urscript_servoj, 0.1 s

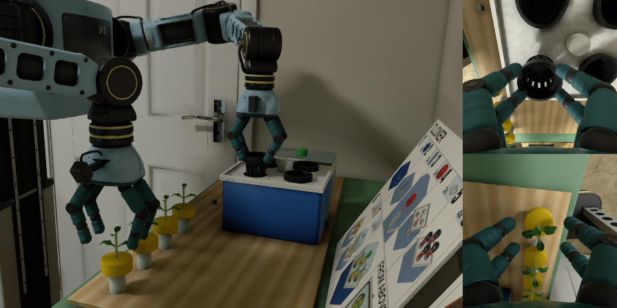R joints 91 91 -108 143 -103 80 55, 296 -293 964, 0 0 -100, -100 4 0, 56, tips 19 -36 131, 19 36 131, -19 35 131, -19 -35 131. L joints 103 15 -107 87 -76 78 59, 469 10 1027, -1 0 -100, 99 -17 -1, 37, tips 19 25 130, 19 -28 131, -19 -25 130, -19 28 131. Torso joints 764. Base. Camera 554 -832 1219, -16 96 -22, 99 17 3
servoj([1.5918, 1.5952, -1.8787, 2.4945, -1.8046, 1.4048, 0.9629]) # right
rq_move(127) # right
set_thumb([0.019, -0.036, 0.131]) # right
set_index([0.019, 0.036, 0.131]) # right
set_middle([-0.019, 0.035, 0.131]) # right
set_ring([-0.019, -0.035, 0.131]) # right
servoj([1.8039, 0.2596, -1.8628, 1.5268, -1.3284, 1.3598, 1.0374]) # left
rq_move(170) # left
set_thumb([0.019, 0.025, 0.130]) # left
set_index([0.019, -0.028, 0.131]) # left
set_middle([-0.019, -0.025, 0.130]) # left
set_ring([-0.019, 0.028, 0.131]) # left
set_torso([0.764])
set_base([0.000, 0.000, 0.0000])

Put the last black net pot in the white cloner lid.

servoj([1.5930, 1.5985, -1.8776, 2.4949, -1.8024, 1.4055, 0.9597]) # right
set_thumb([0.019, -0.037, 0.131]) # right
set_index([0.019, 0.036, 0.130]) # right
servoj([1.7803, 0.2506, -1.9043, 1.5270, -1.3479, 1.3034, 1.0415]) # left
rq_move(204) # left
set_thumb([0.019, 0.018, 0.128]) # left
set_index([0.019, -0.012, 0.126]) # left
set_middle([-0.019, -0.011, 0.126]) # left
set_ring([-0.019, 0.012, 0.126]) # left
set_base([0.000, 0.000, -0.0002])
